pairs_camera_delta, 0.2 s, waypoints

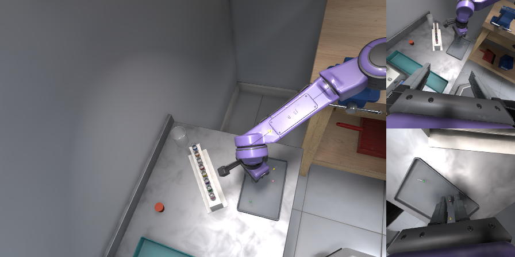R 189 149 871, 20 51 84, -53 -67 53, 20. L 129 316 521, 9 -29 95, 98 -12 -13, 94. Camera 884, -20 -50 -84

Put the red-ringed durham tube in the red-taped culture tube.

R: position x=+3 y=+5 z=+5 rotation rx=+0.0 ry=-0.1 rz=-0.1 | L: position x=+0 y=+0 z=+0
